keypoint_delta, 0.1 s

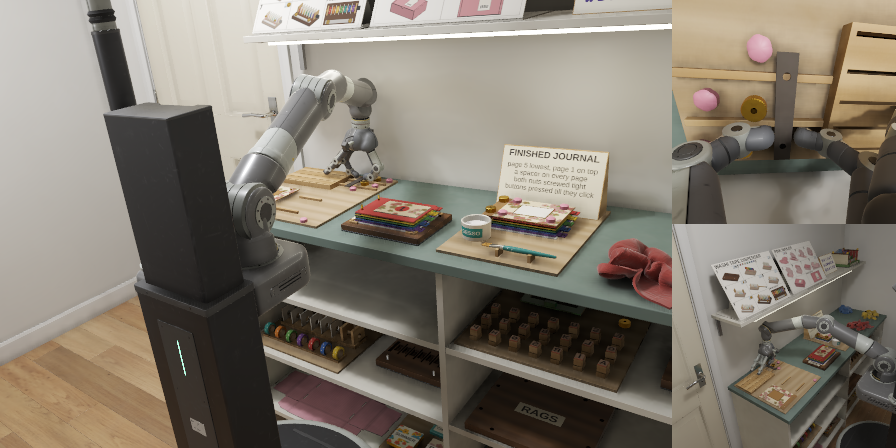R 21 594 1872, -8 99 7, -79 -10 60, 20, tips 0 -22 157, 30 121 160, 0 21 160, -30 125 157. Base. Camera 1435, -4 37 93, 99 11 0

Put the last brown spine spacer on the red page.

R499503500496499503503499497t500502501i500505496m500498500r500500500 B500500500
